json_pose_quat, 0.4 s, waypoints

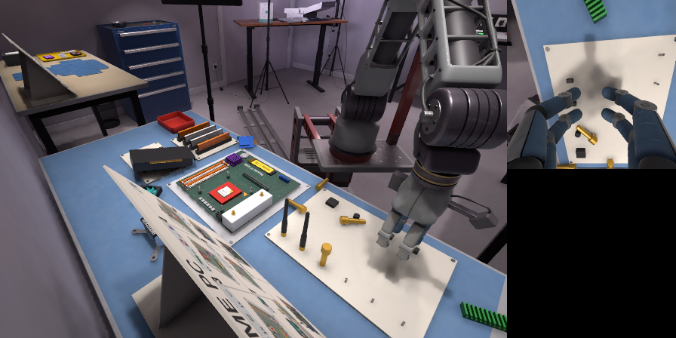R 848 -92 49, -3 3 -100, 66 -75 -4, 30, tips 19 -23 147, 18 23 147, -18 23 147, -18 -23 146. Base. Camera 1159 -365 439, -81 -1 -59, -1 100 -1
{"arm": {"position": [0.848, -0.092, 0.049], "rotation": [0.018, -0.934, -0.356, 0.008], "gripper": 0.030, "thumb": [0.019, -0.023, 0.147], "index": [0.018, 0.023, 0.147], "middle": [-0.018, 0.023, 0.147], "ring": [-0.018, -0.023, 0.146]}, "base": [0.000, 0.000, 0.000]}

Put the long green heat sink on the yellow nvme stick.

{"arm": {"position": [0.958, 0.016, 0.044], "rotation": [0.010, -0.843, -0.538, 0.000], "gripper": 0.031, "index": [0.018, 0.024, 0.147]}}
